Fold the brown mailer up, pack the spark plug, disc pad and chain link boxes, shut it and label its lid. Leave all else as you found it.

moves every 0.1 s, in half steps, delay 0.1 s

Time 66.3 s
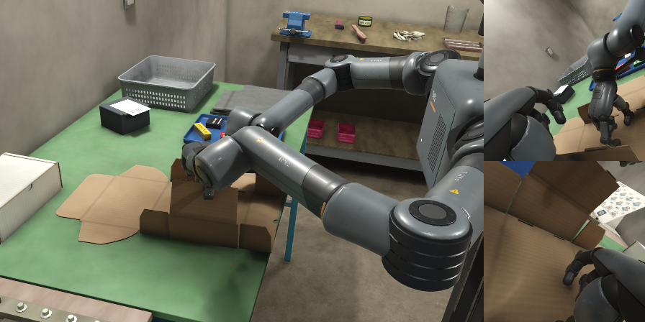C529 R490669500491599491437487424029t517515608i527578609m506544575r487540567e577605579 L486632469486591538531540414029t518485608i527422609m506457575r487460567e559588365

L499504518
L492494473
R504520504498502500500 L486482443500500500500e524484478
R507492521 L486472445496500498500
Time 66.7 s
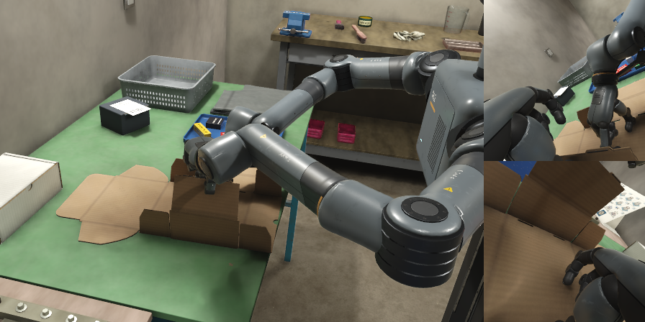C529 R490669500491599491437487424029t518515608i527578609m506544575r487540567e577605579 L486630469486591538531541414029t517485608i527422609m506457575r487460567e558588366

R509460545 L490472473492500497500
R509448569498504502500t500499500 L502506524488500495500
R514460583498506500500t499500498 L511544567484500495500
R518486591500508498500 L513572575482500495500
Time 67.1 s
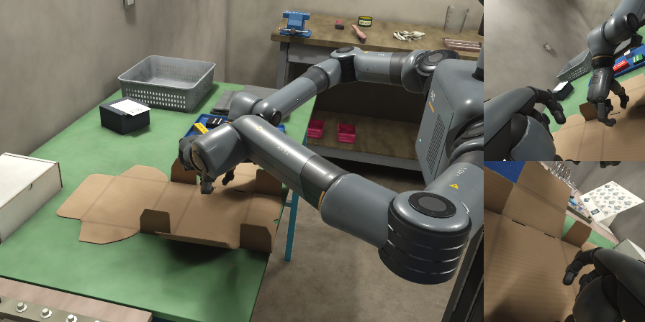C529 R493661514491599490434487426030t518515610i527578609m506544575r487540567e584599587 L485631470489595530533532411029t517485608i527422609m506457575r487460567e556586368

R515498593502510498500t499501498 L508586563484500495500
R513504593502510498500e542476529 L505598540486500495500e469530538
R516504591502508496500t500500499 L504602524486500495500e473530536
R517502593502508496500 L503604518488498497500
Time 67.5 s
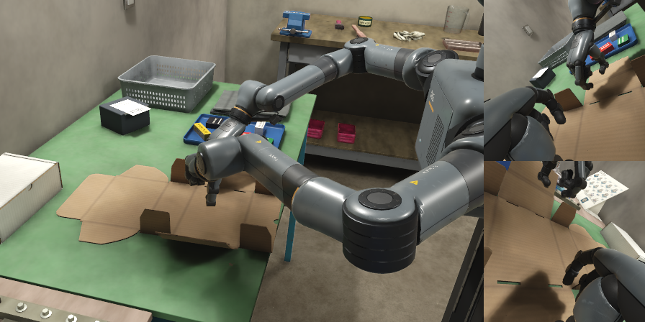C529 R496661535492599492429489430029t517515608i527578609m506544575r487540567e594594594 L487652480494598519533520408029t517485608i527422609m506457575r487460567e548593377

R516504591502510498500 L503600514488498497500
R514510587502512498500 L501576508492500497500
R512514579502514496500 L500548506
R508522555502514498500 L500536502
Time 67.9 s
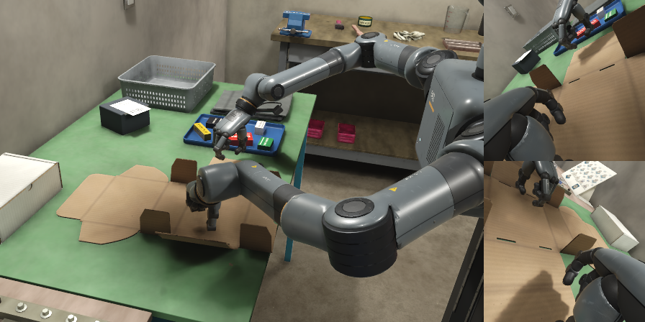C529 R499662552493600494424491436029t517515608i527578609m506544575r487540567e601592596 L487668482496599513534514407029t517485608i527422609m506457575r487460567e546599382

R502528526502516500500 L500530500
R499522508 L502526496
L500526498
hold
